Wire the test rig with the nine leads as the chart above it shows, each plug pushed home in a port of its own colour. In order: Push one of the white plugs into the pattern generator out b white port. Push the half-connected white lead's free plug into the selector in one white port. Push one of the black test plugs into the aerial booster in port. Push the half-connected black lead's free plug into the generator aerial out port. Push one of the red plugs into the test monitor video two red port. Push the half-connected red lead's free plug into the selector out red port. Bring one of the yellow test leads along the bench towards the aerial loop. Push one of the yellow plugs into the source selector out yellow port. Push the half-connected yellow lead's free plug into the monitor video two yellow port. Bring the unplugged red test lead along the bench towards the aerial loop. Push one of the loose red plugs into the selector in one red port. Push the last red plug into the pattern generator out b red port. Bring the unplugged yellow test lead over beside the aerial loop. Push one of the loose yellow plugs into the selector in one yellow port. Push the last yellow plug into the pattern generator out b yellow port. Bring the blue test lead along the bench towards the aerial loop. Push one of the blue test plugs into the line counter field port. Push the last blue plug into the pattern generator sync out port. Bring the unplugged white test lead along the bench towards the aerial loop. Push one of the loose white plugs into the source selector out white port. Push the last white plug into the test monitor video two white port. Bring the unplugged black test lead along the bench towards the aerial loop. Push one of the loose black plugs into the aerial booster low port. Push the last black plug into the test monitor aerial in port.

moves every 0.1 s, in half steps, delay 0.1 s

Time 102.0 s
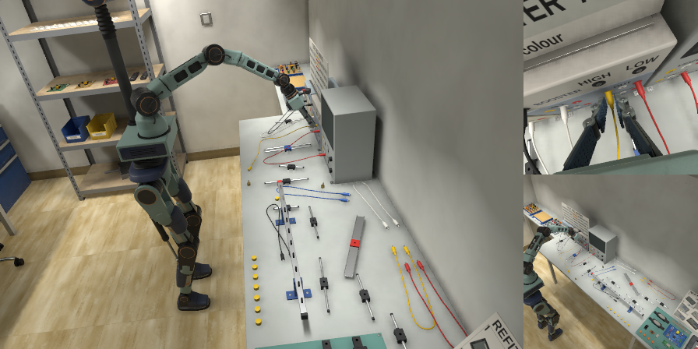C533 R542715692550587500499500400019e433611673

R462462497500502500507
R447454495500506500500
R435462480500520500500
R421482459498538501500
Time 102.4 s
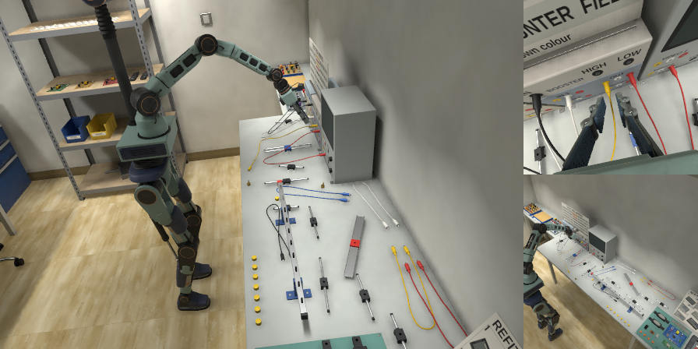C533 R532707691550587498496501400026e427600674

R411496445499550502500
R410500441501554502500
R410502439498556501500
R408502439498556501500
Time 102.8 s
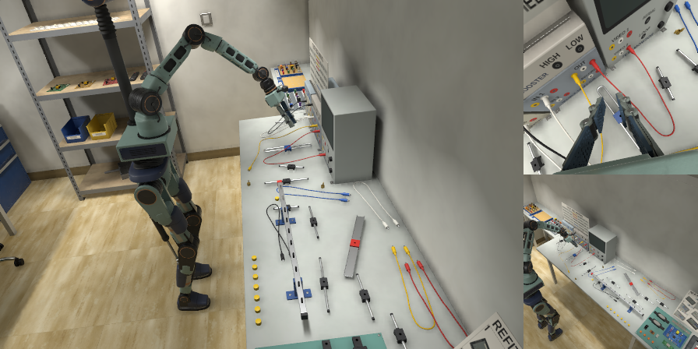C533 R513706678546587481460501408026e413592684

R408502441499556502500
R410504439499556502500
R408504439499556502500
R408502441498554501500
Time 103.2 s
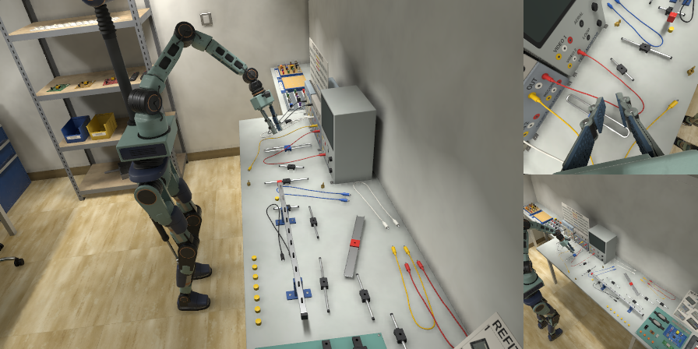C533 R493706665534587465427501432026e401591694

R408502441498556501500e466512529
R410504441499556502500
R414510446499554502500
R423520450499554502500
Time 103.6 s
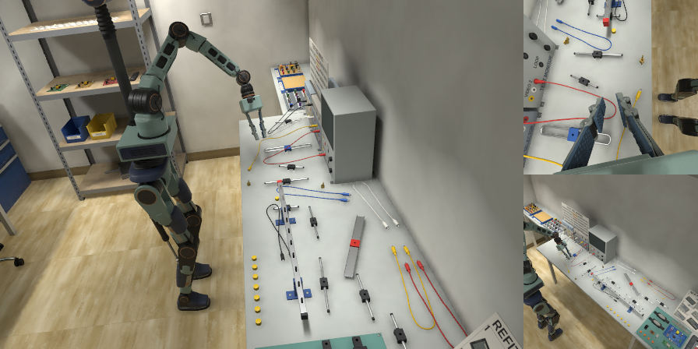C533 R473706653517587454406501467026e393591699

R438536458499554502500
R453554471499554502500
R471566483499550502500
R486566493500542500500
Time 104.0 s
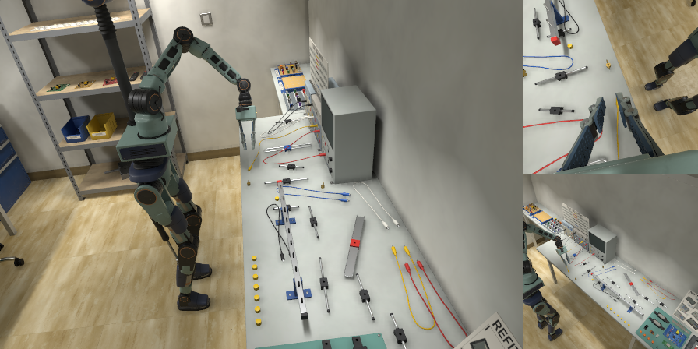C533 R461716645497587451400500507026e397598702

R493560498500534500500
R498546499500524500500
R500528500500514500500
R500512500
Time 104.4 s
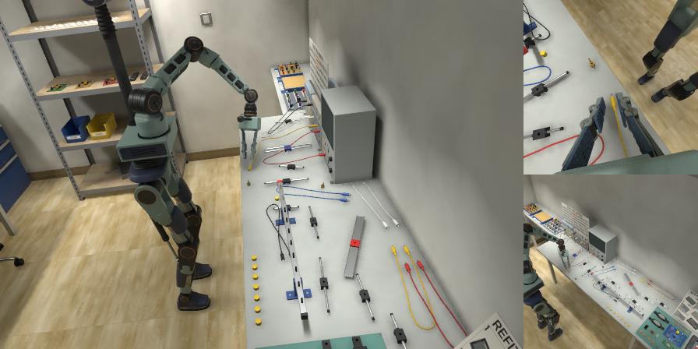C533 R460727644485587452404500529026e406610703

hold
R500500500502500499500
hold
hold
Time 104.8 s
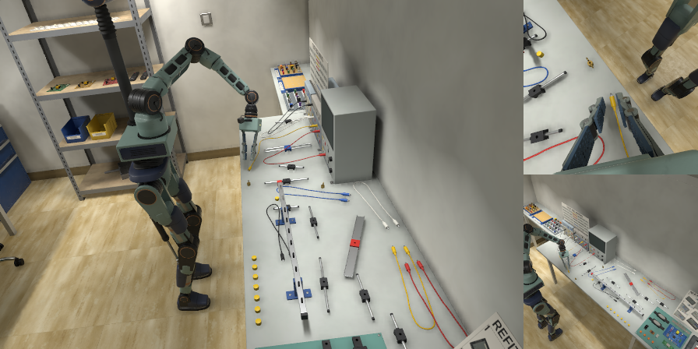C533 R460728644485587453405500531026e407611702

R500518500
R502536499
R502546499
R502548499
